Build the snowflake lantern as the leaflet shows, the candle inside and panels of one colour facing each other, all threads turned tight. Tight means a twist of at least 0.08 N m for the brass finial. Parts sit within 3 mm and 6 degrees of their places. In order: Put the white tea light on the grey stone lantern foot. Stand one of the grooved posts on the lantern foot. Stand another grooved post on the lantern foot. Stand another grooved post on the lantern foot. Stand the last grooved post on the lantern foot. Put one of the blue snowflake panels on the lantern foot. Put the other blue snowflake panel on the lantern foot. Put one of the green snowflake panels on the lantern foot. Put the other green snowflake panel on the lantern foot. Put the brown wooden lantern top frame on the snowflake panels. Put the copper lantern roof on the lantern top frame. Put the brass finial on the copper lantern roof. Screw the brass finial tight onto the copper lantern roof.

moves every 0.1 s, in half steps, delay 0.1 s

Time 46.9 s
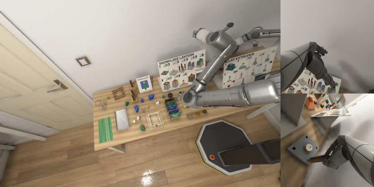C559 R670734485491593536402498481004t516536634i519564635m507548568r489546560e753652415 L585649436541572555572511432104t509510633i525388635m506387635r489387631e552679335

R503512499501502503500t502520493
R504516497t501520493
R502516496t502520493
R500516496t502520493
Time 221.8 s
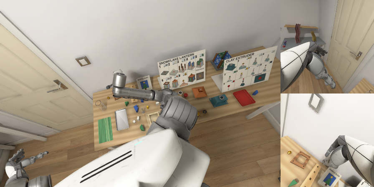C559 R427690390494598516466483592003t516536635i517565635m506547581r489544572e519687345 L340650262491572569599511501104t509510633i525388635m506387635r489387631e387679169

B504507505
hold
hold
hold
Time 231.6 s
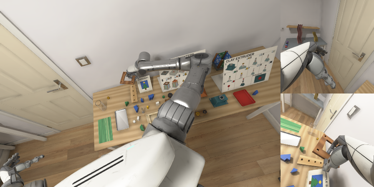C559 R457698402500600501401500512009t517534622i518570623m507548567r489547560e561631366 L338649260490572568599511503104t509510633i525388635m506387635r489387631e384679165

R547444490498462499500t500518493
R544448488498464499500t500518493
R534458490497472501500t500518493
R524468492497480501500t500518493
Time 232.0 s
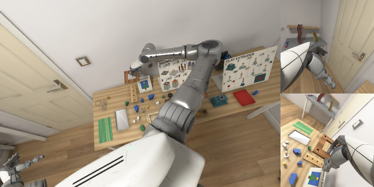C559 R466688401499600501401499487009t517534622i518570623m507548567r489547560e565617365 L338649260490572568599511503104t509510633i525388635m506387635r489387631e385679165

R513482496498488499500t500518493
R505492498t500518493
Rt500518493
Rt500518493
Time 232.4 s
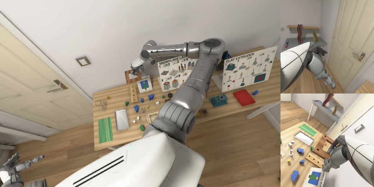C559 R467686400500600500402500482009t517534622i518570623m507548567r489547560e566616365 L338649260490572568599511503104t509510633i525388635m506387635r489387631e384679165

Rt500518493
Rt500518493
Rt500519493
Rt500519493
R500496496t500518493
Rt500518493
Rt500518493
Rt500519493
Rt500519493 B499499500
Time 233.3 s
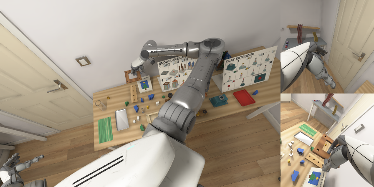C559 R467686400500600500402500482009t517534622i518570623m507548567r489547560e566616365 L338649260490572568599511503104t509510633i525388635m506387635r489387631e384679165

R502498496t500518493 B497495499
Rt500518493 B493488497
Rt500519493 B489482495
Rt500519493 B486476494
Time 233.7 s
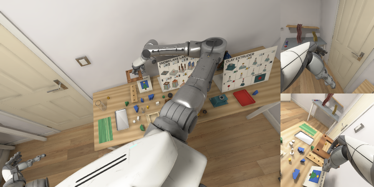C559 R471686402500600500402500483009t517534622i518570623m507548567r489547560e569616366 L340650262491572569599511502104t509510633i525388635m506387635r489387631e387679166

Rt500519493 B482470492
Rt500518493 B478465491
Rt500518493 B475460489
Rt500519493 B473456488
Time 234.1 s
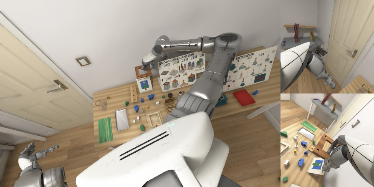C559 R493686411500600500401500485009t517534622i518570623m507548567r489547560e591616372 L359649274493572569599511499104t509510633i525388635m506387635r489387631e402679178

Rt500519493 B470451487
Rt500519493 L503498499 B468447486
Rt500518493 B466444485
Rt500518493 B464442484
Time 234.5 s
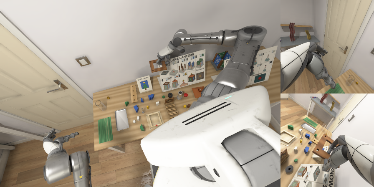C559 R524686422500600500401500490009t517534622i518570623m507548567r489547560e620616379 L384649291495572569599511495104t509510633i525388635m506387635r489387631e424679193

Rt500519493 B462440484
Rt500519493 B461438483
Rt500519493 B461437483
Rt500518493 B461437483
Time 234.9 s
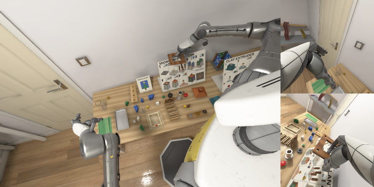C559 R557686432500600500400500494009t517534622i518570623m507548567r489547560e646616385 L412649308498572569599511491104t509510633i525388635m507387635r489387631e444679206

Rt500518493 B461438483
Rt500519493 B462439484
Rt500519493 B464440484
Rt500519493 B465443485
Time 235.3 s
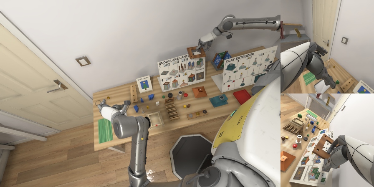C559 R596687442500600500400500499009t517534622i518570623m507548567r489547560e682616390 L444649325502572569598511486104t509510633i525388635m506387635r489387631e471679222

Rt500518493 B466446485
Rt499518493 B468449486
Rt499519493 B471452487
Rt499519493 B474457489
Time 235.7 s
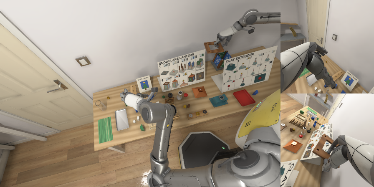C559 R633686450500600500400500504009t517534622i518570623m507548567r489547560e721616394 L476649340505572569598511481104t509510633i525388635m507387635r489387631e501679237

Rt499519493 B477462490
Rt499519493 B480467491
Rt499519493 B483473493
Rt499519493 B487479495
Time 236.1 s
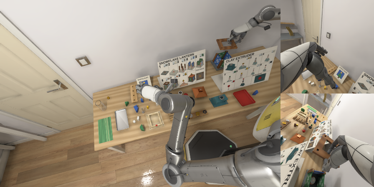C559 R654687454500600500400500506009t517534622i518570623m507548567r489547560e740616396 L494649348507572569597511479104t509510633i525388635m507387635r489387631e516679244

Rt499519493 B491485496
Rt499519493 B495491497
Rt499519493
Rt499519493
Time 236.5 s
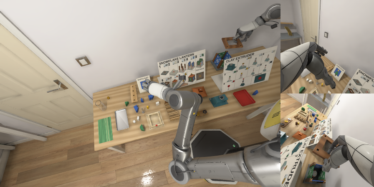C559 R660687454500600500400500507009t517534622i518570623m507548567r489547560e746616396 L500649350507572569597511478104t509510633i525388635m507387635r489387631e521679246

Rt499519493
Rt499519493
Rt499519493
Rt499519493
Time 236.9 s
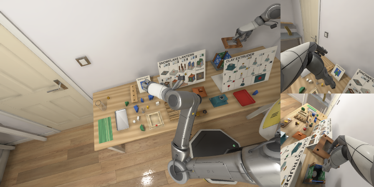C559 R660686454500600500400500507009t517534622i518570623m507548567r489547560e747616396 L499649350507572569597511478104t509510633i525388635m506387635r489387631e521679247

Rt499519493
Rt499519493
Rt499519493
Rt499519493
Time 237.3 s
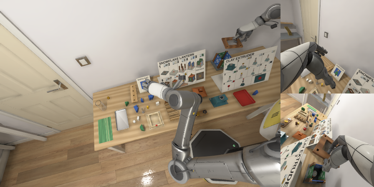C559 R660687454500600500400500507009t517534622i518570623m507548567r489547560e747616396 L499649351507572569597511478104t509510633i525388635m506387635r489387631e521679247

Rt499519493
R506512505500496500500t499519493
R515536519500492500500t499519493
R523558534500488500500t499519493
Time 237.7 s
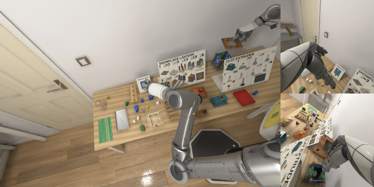C559 R661689456500600500400500505009t517534622i518570623m507548567r489547560e746618396 L499649350507572569597511478104t509510633i525388635m506387635r489387631e521679247

R529576544502484501500t499519493
R532588547502482501500t499519493
R534590548500482500500t499519493
R531590545501482498500t499519493
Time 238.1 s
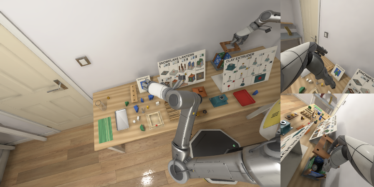C559 R667706466499600499400499493009t517534622i518570623m507548567r489547560e740633399 L499649351507572569597511478104t509510633i525388635m506387635r489387631e521679247

R529594541503484499500t499519493
R519588525503488499500t499519493
R509576509t499519493
R504556502t499519493
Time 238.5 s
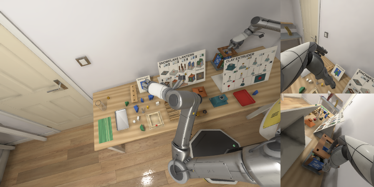C559 R672726473498600499402498483009t517534622i518570623m507548567r489547560e727648404 L499649351507572569597511478104t509510633i525388635m507387635r489387631e521679247

R503536499t499519493
R502518496t499519493
Rt499519493
Rt499519493
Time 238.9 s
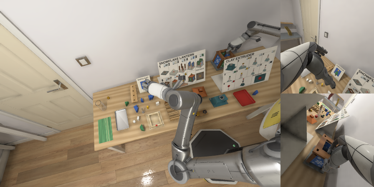C559 R672733473499600500402499483009t517534622i518570623m507548567r489547560e722653404 L499649350507572569597511478104t509510633i525388635m506387635r489387631e521679247

Rt499519493
Rt499519493
R501496498t499519493
R500498500t499519493
Rt499519493
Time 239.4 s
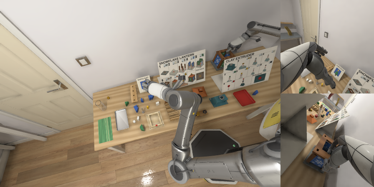C559 R672733474499600500401499483009t517534622i518570623m507548567r489547560e722653404 L499649350507572569597511478104t509510633i525388635m507387635r489387631e521679247

R498500499t499519493
R501500498t499519493
R501500498t499519493
R502500496t499519493
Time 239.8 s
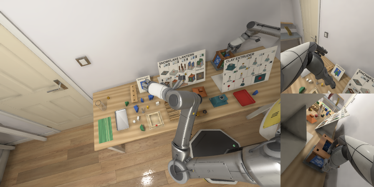C559 R672734474499600500401499483009t517534622i518570623m507548567r489547560e721653404 L499649350507572569597511478104t509510633i525388635m507387635r489387631e521679247

R500500496t498519493
R500502496t498519493
R499502497t498519493
R499502497t498519493
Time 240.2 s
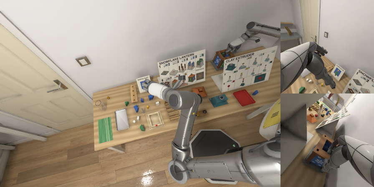C559 R672735474499600500401499483009t517534622i518570623m507548567r489547560e721654404 L499649350507572569597511478104t509510633i525388635m506387635r489387631e521679247

R499502497t498519493
R499502497t498519493
R500502496t498519493
R500502496t498519493
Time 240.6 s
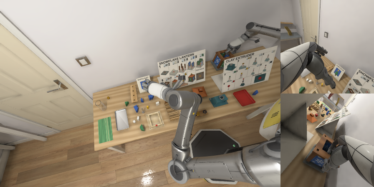C559 R672736474499600500401499483009t517534622i518570623m507548567r489547560e720654404 L499649350507572569597511478104t509510633i525388635m507387635r489387631e521679247

R500502496t498519493
Rt498519493
Rt498519493
R501498498t498519493
Rt498519493
Rt498517494i503484494
Rt499508498i501493498
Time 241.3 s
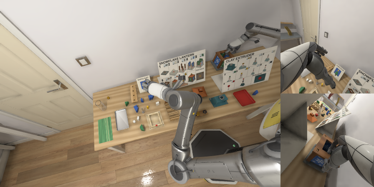C559 R672737474499600500401499483009t517534622i518570623m507548567r489547560e720655404 L499649350507572569597511478104t509510633i525388635m506387635r489387631e521679247

Rt500499500i500499500
Ri500501500
Rt500499500
Ri500501500
Rt500498500i500501500
Rt499493500i499505500m500499502r500499502
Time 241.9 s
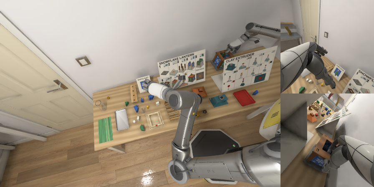C559 R672737474499600500401499483013t517531622i518573623m507548567r489547560e720655404 L499649350507572569597511478104t509510633i525388635m506387635r489387631e521679247

Rt499491500i499508500m500499506r500498505
Rt499494500i499505500m500499509r500499506
Ri500501500m500499508r500499506
Rm500500506r500499505
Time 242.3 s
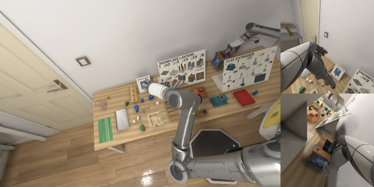C559 R672737474499600500401499483023t515524622i517579623m507547575r489545566e720655404 L499649350507572569597511478104t509510633i525388635m506387635r489387631e521679247

Rr500498504
Rm500500502r500499503
hold
hold
R498474495
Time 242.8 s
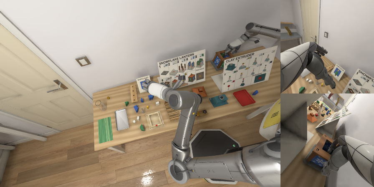C559 R672737474499600500401499483022t515524622i517578623m507547579r489544571e720655404 L499649350507572569597511478104t509510633i525388635m506387635r489387631e521679247

R495450493e523470503
R487430487
R477422479
R475434478
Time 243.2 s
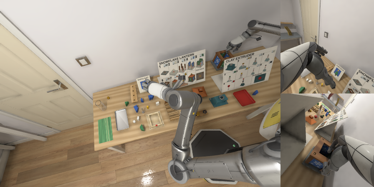C559 R671728473500600500401500483022t515524622i517578623m507547580r489544571e725649404 L499649350507572569597511478104t509510633i525388635m506387635r489387631e521679247

R479454483
R489476490
hold
hold
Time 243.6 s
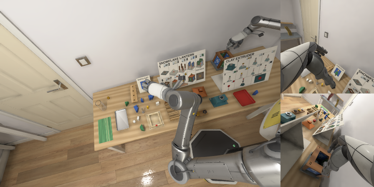C559 R667718470500600500401500483022t515524622i517578623m507547580r489544571e730644403 L499649350507572569597511478104t509510633i525388635m506387635r489387631e521679247

hold
hold
Rt499498503i499504504
Rt497489510i498515511
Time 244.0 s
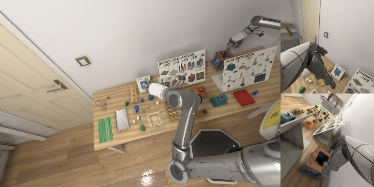C559 R667718470499600500401499483022t515524622i517578624m507547580r489544571e730644403 L499649350507572569597511478104t509510633i525388635m507387635r489387631e521679247

Rt495476512i499526511
Rt495472507i501527505
Rt496478501i501515501
Ri500508499
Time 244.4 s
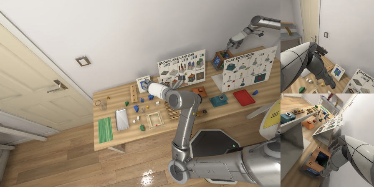C559 R667718470499600500401499483067t509495634i516610635m507547580r489544571e730644403 L499649350507572569597511478104t509510633i525388635m506387635r489387631e521679247

Rt499495499i500503500
hold
R496496494t500502500i500499500
R479492485503498499500t501506501i500495501
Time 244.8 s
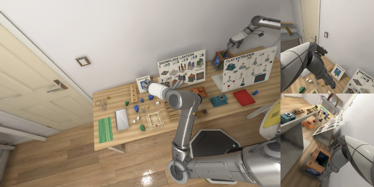C559 R667718470499600500401499483073t509490633i516612634m507547580r489544571e730644403 L499649350507572569597511478104t509510633i525388635m506387635r489387631e521679247

R457488474506494501500t501509500i500492501
R436484463508492502500t502510500i500490501
R420482455511492501500t502510500i500490500
R412482449511492501500t502510500i500490500
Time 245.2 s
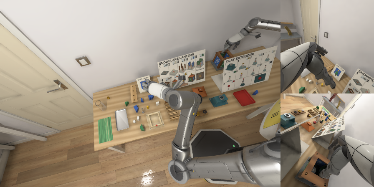C559 R656716465499600504402500479057t511501634i516602635m507547580r489544571e730645403 L499649350507572569597511478104t509510633i525388635m506387635r489387631e521679247

R411482446510494503500t502511500i500490500
R412484444510494503500t502511500i500490500
R411486442510494503500t502511500i500489500
R412488438509496500500t500501500i500499500
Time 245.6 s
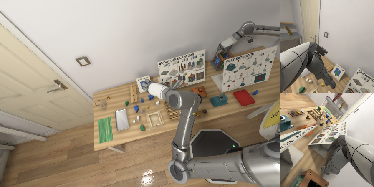C559 R635713453498599513404502474035t513516634i516587635m507547580r489544571e727648403 L499649350507572569597511478104t509510633i525388635m506387635r489387631e521679247

R416490435509498500500t500507500i500493500m500500499r500500499
R419494430507500499500t500497500i500498500m500500501r500500501
R423500426504502500500t500501500i500495500
R429506422504506497500t500502500i500498500r500500501
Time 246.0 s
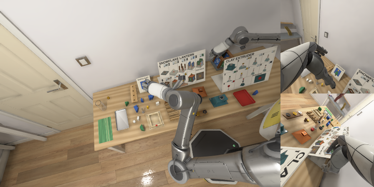C559 R619712441500599517404504473031t513518634i516583635m507547580r489544571e723653404 L499649350507572569597511478104t509510633i525388635m507387635r489387631e521679247

R438512418502510496500
R447522413500512496500t500499500i500499500
R454530410501512498500t500509499i501489498m500500498r500500498
R460540410502510501500t500501500i500499500m499500500r500500499
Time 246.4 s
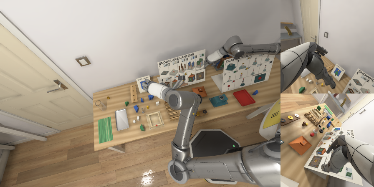C559 R605717421504598518402507482026t514520634i517578635m507547580r489544571e713668399 L499649350507572569597511478104t509510633i525388635m506387635r489387631e521679247

R466548411505510503500t500504500i500497500
R472556412507508504500t499497501i499506501r500500501
R477560417510506507500t500498500
R481562421512504508500
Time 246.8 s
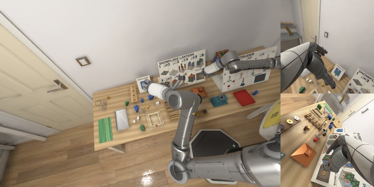C559 R599728403502598522401505488025t514521634i516580636m506547580r489544571e708683385 L499649350507572569597511478104t509510633i525388635m506387635r489387631e521679247

R487562428512504508500i500501500
R490552444510502507500
R495536462508502506500
R498518481504500504500
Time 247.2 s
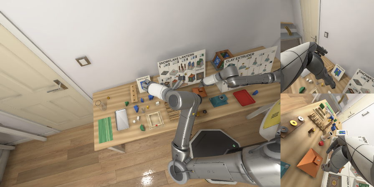C559 R596739391498596529400501491026t514521634i516581636m506547580r489544571e707692369 L499649350507572569597511478104t509510633i525388635m506387635r489387631e521679247

hold
R503500499
hold
hold
